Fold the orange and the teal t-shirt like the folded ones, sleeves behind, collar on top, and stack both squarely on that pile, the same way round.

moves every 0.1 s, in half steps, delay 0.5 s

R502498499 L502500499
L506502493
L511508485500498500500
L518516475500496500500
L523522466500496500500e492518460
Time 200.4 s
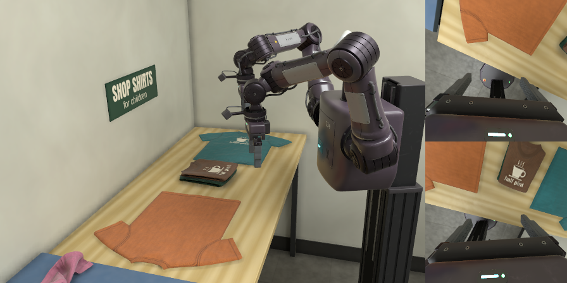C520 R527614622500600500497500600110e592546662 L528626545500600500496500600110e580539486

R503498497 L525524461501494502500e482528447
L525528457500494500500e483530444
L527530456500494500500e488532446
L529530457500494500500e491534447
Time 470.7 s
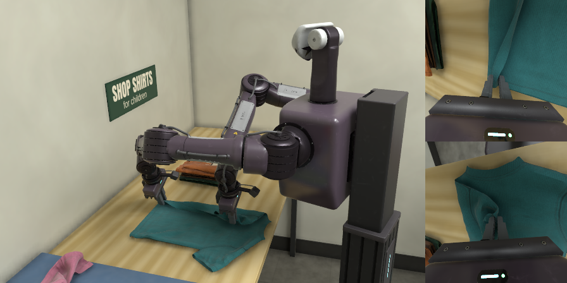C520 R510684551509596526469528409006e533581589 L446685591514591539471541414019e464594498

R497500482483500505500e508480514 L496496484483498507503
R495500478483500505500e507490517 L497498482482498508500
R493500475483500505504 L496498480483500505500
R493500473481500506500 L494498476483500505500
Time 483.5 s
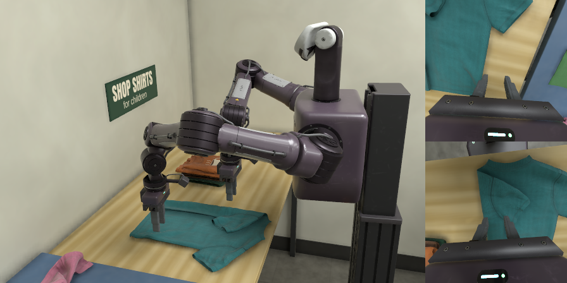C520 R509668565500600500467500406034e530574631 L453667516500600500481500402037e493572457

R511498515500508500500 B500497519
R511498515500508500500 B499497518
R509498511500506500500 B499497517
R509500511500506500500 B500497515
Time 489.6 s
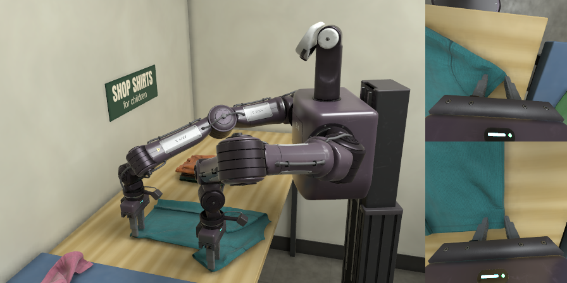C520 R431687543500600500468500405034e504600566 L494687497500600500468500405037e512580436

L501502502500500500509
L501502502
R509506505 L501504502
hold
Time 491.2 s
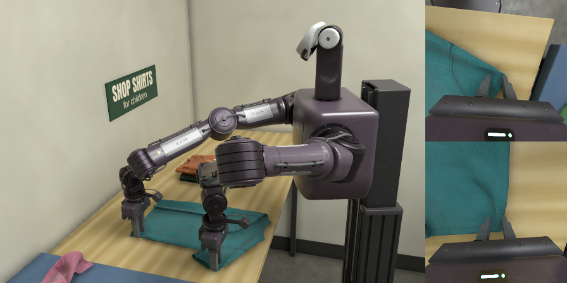C520 R431689544500600501468501405015e504602566 L495689498500600500468500405016e511581437

hold
hold
hold
R507506501
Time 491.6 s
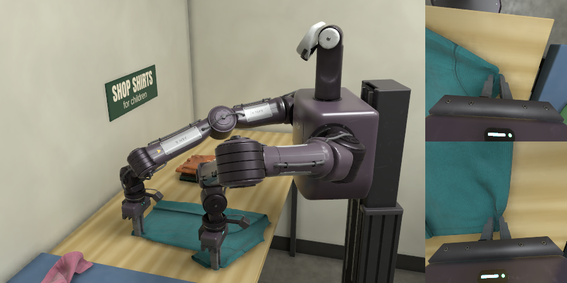C520 R431689544500600500468500405005e503601567 L495689498500600500468500405004e511581437

hold
hold
R507504501
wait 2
R507506501 L503502501
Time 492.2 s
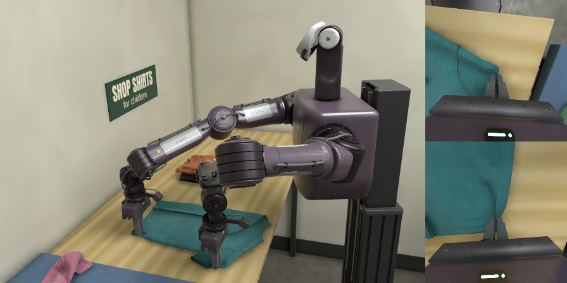C520 R431689544499600500468500405005e503601567 L495689498500600500468500405004e511581437

hold
L502504499500500500495
R507504501
hold
R505506502
hold
L503504501
hold
R507504501
hold
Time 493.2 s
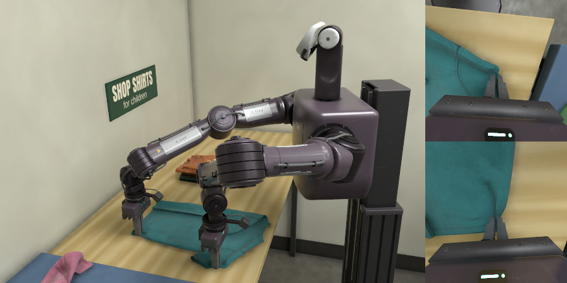C520 R431689544499600500468500405005e503601567 L495689498500600500468500405002e512581437

R505506502
hold
hold
hold
R507504501
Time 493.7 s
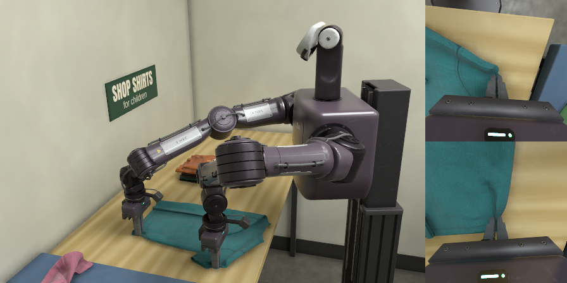C520 R431689544499600500468500405005e503601567 L495689498499600500468500405002e512581437

hold
hold
R505506502
hold
hold
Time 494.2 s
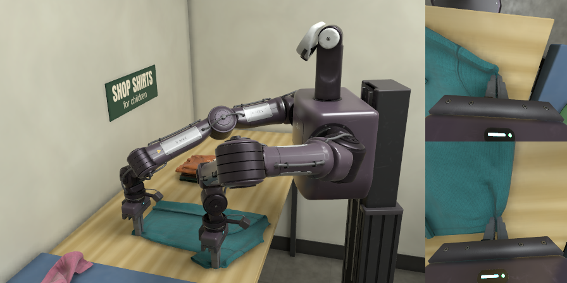C520 R431689544499600500468500405005e503601567 L495689498499600500468500405002e512581437

hold
hold
hold
hold
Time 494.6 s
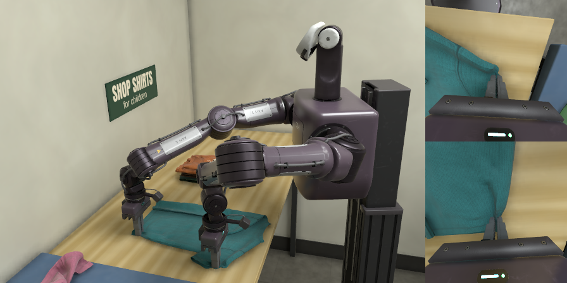C520 R431689544500600500468500405005e503601567 L495689498499600500468500405002e512581437

R507504501
hold
R505506502
hold
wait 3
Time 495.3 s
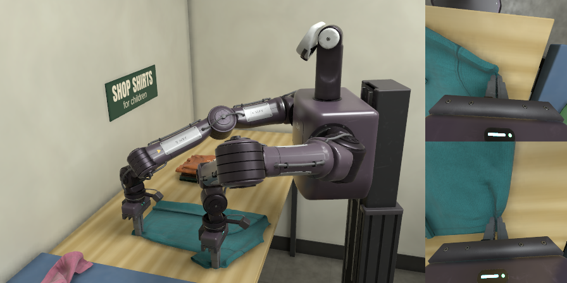C520 R431689544499600500468500405005e503601567 L495689498500600500468500405002e512581437

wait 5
R507504501
hold
hold
R505506502
hold
hold
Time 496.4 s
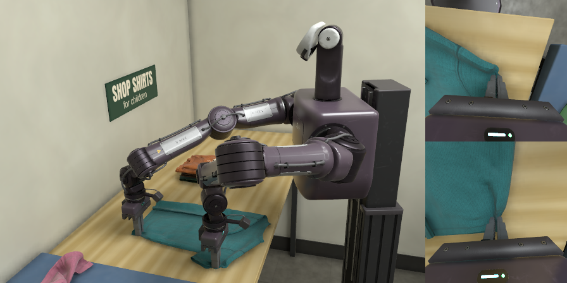C520 R431689544499600500468500405005e503601567 L495689498499600500468500405002e511581437

hold
R507504501 L503498501
R507502501 L503492501
R506498504 L502484504
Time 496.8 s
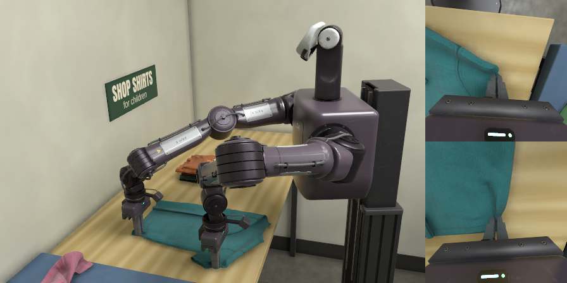C520 R431689544500600500468500405005e503601567 L495689498499600500468500405002e511581437

R506494504 L502476506
R508492503 L503470507
R509488505500500500500 L506468508
R508486508 L508464514
R506486508498500501500 L508462518
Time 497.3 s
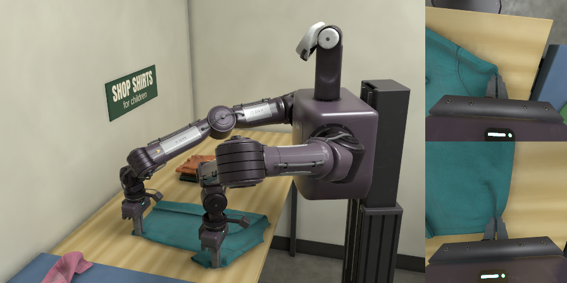C520 R431689544500600500468500405004e503601568 L495688498500600500468500405002e512580437

R509488511496500502500 L510462524497500499500
R509486511494500501500 L510462528496500500500
R507484512492500501500 L512464534494500502500
R509486511493500503500 L515466535
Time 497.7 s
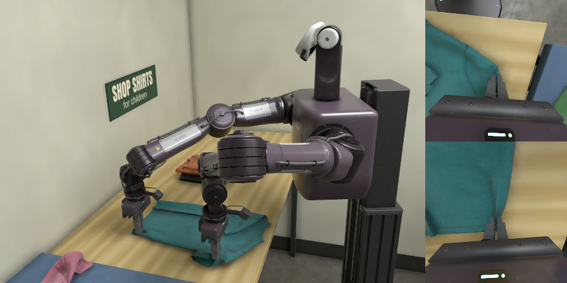C520 R431687545500600500468500405004e503599569 L496681500499600500468500405002e513577436

R510486513493500503500 L516468539496500502500e489478540
R507488512491500504500 L515470541496500500500e487478547
R507490512491500504500 L515474546496500500500e488480549
R508490514492500501500 L517478545496500502500e494472553
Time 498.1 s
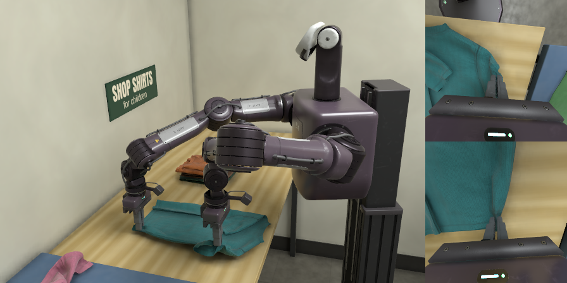C520 R432684546499600496468496405004e501594577 L498672506499600498468498405002e512572442

R508490514492500501500 L518480547496500502500e497468558
R507490512493500503500 L520484548496500502500e495478559
R507494512493500503500 L519490549e494490557
R506494515493500503500 L519492549496500502500e493496555
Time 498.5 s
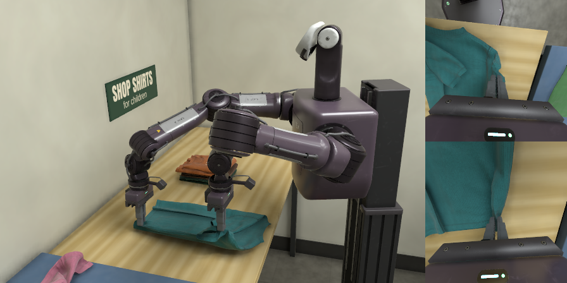C520 R433682549496599490469489406004e500590589 L501666515499600495468495405002e509567451

R506496515493500503500 L518496547
R507496512492500501500 L518500547496500502500
R507498512492500501500 L518504547496500502500
R507500512493500503500 L519508544496500502500e504494561
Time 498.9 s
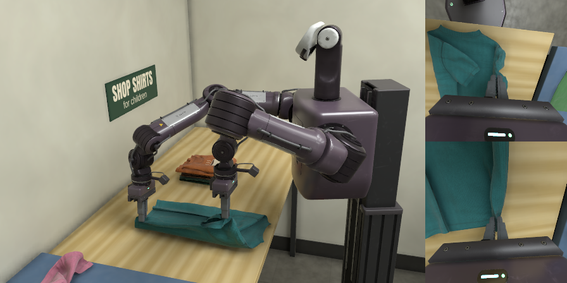C520 R434680552495599484469483406004e501589597 L504663525497600492468492406002e508562464

R507500510493500503500 L517512540496500502500e511486563
R506500508493500503500 L516516539e510496559
R506504508493500503500 L515520535498500501500e505510552
R506506508493500503500 L514522533496500502500e502518549
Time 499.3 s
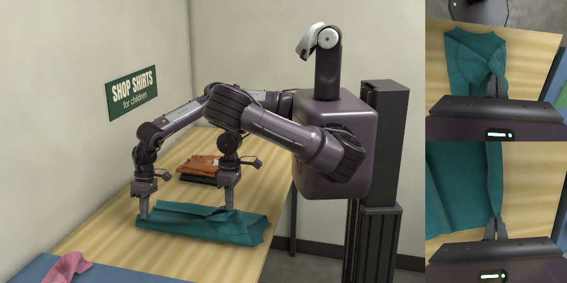C520 R435679555493597478469477408004e502589605 L508663536497599489468488406002e507562477

R505506507492500501500 L513526529496500502500
R504506505492500501500 L511528526496500502500
R506508504493500503500 L509530522
R505508502494500502500 L509532516498500501500e498532531
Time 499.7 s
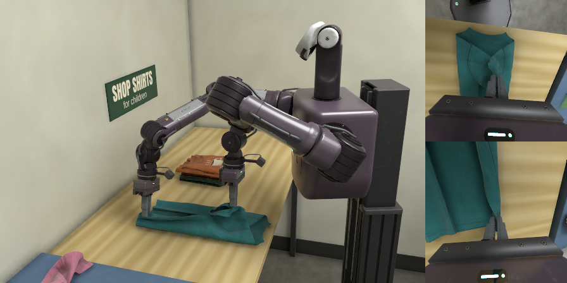C520 R435680557491596473470471409004e504590612 L511666545496599486469486406002e509561490

R503508503494500502500 L507530512496500502500e497532528
R503506501494500502500 L506528508
R503506501494500502500 L504524505499502503500
R504506498 L503520501499500503500e496526510
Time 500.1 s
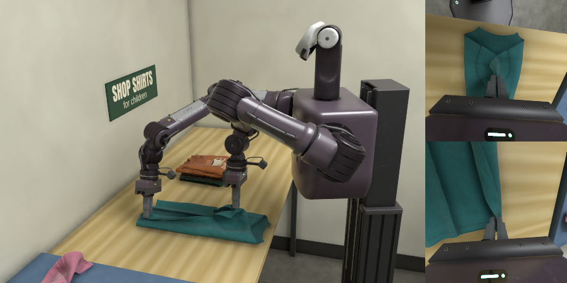C520 R436682559489594467470465411004e506592617 L513673551495598483469483407002e509566500

R504504498496500502500 L502516499498500501500
R502502499 L503514497
R502500499 L502508499
hold
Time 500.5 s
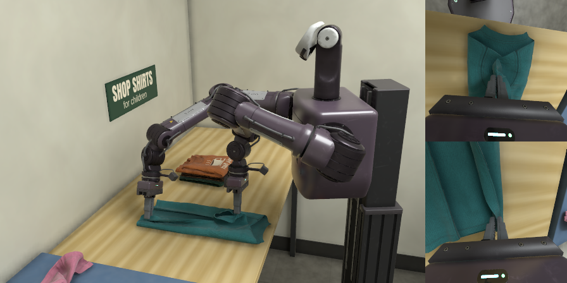C520 R436684559488592463471461413004e507594620 L514679554494598481468481407002e509572505

hold
hold
hold
hold
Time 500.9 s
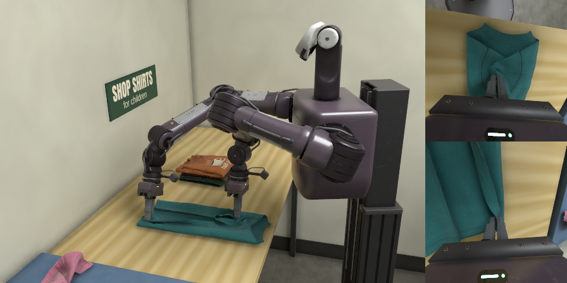C520 R436685560488591461471459413004e508595621 L514683554494598481468480407002e508575506

R502498495 L502498495
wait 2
L501498497
hold
L501500497500500500510
L501500497500500500504
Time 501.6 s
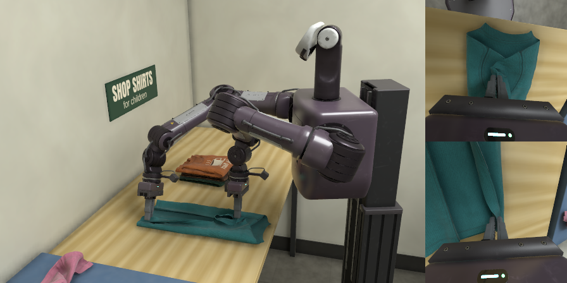C520 R436685559488591461471459413004e507595621 L514683554494598481468480407002e508575506

R504498498502500499504 L502498499500500500506
R504498498504500498500 L502498499502500499500
R501498497504500498508 L503500497504500498500
R501500497506500498500 L503500497504500498500
R504500498506500499509 L501500497504500500511
R504500498506500499500 L502500499504500500500
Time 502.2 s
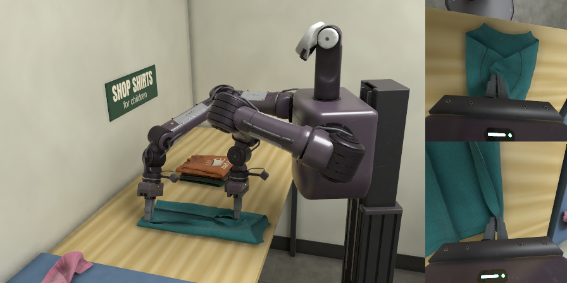C520 R436685559488591462471460413004e507595620 L514683554494598481468480407003e508575505

R503500501506502498505 L502500499504500498505
R502500499506500498500 L502500499504500498500
R502500499506500499500 L502502499504500498500
R502500499508500499500 L503502501508500499500
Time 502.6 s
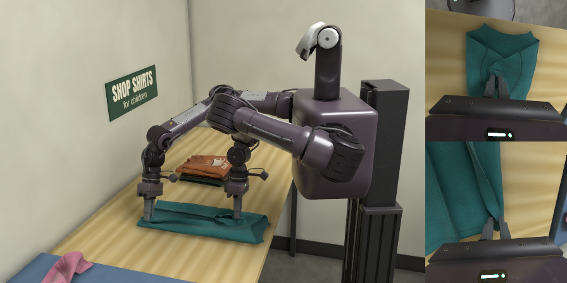C520 R436685559489593465470463412017e506594618 L514683554495598483468482407013e507575503

R505500502511500495503 L503502503510500498500
R507500506515500494500 L505504507510498498500
R507498510516500496500 L507506510509498496503
R505498507 L506504508507500497500e490520487
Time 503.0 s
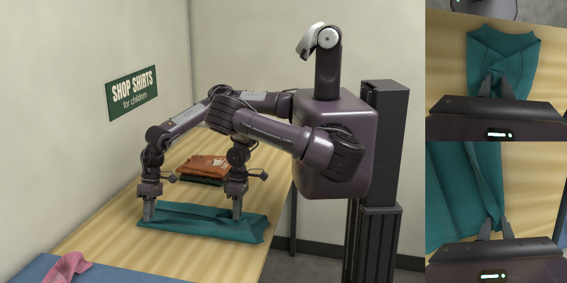C520 R436686559490594469470467410022e505593616 L514683554496599486468485406022e506575501

Le487530486
R503500501 Le487534486
R504500505506500498500 L503500503503500501500
R507500510512500497500 L507502510508500499500
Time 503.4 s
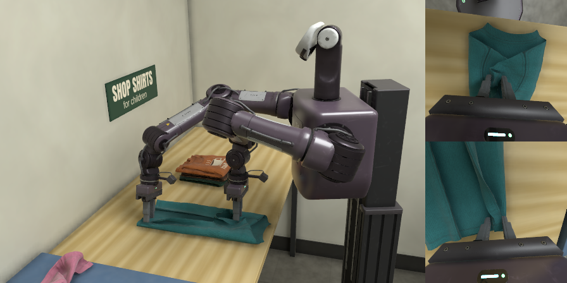C520 R437686560493597478469477408025e504592610 L514684555498600492469492405022e505577498

R510496513510500498500 L508502514507500497500
R508496514506500498500 L508500514504500498500
R507498517 L507500517
R509500516 L508500518
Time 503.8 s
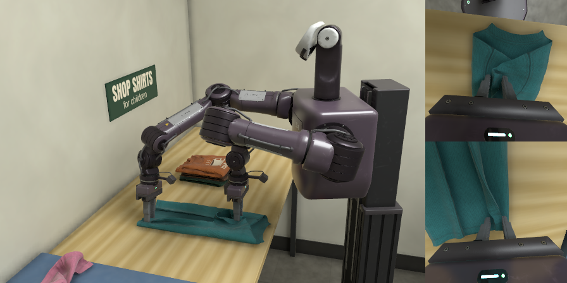C520 R437686562494598480468479407025e503591609 L515685556499600495468495405025e502582495

R510498518 L510498518
R510498518 L510498518
R509498516 L510498518
R510498518 L508498518
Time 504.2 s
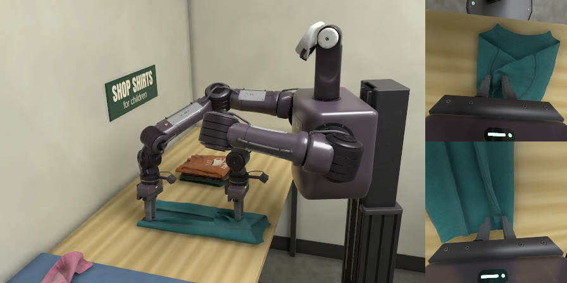C520 R438686565496599486468485406025e503590609 L516685560500600499468499405025e503584496

R510498519 L509500520
R510498519 L510500519
R508498518 L510498519
R508498518 L508498518
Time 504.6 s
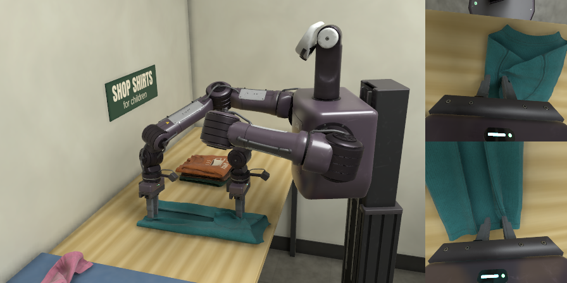C520 R440686569496599486468485406025e504590613 L518685564500600499468499405025e504584500

R509498516 L507500517502500499500
R507498510 L507500512
R504498505 L505498507
hold
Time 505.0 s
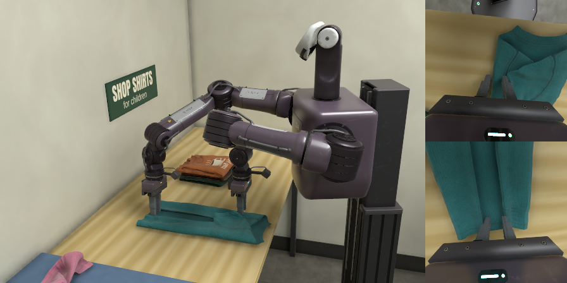C520 R441686573496599486468485406025e506589617 L519685569500600499468499405025e505585505

hold
R504490498503502501500 L501492497
R503482497504502500500 L501484497500498500500
R500476496504502498500 L501476497500496500500
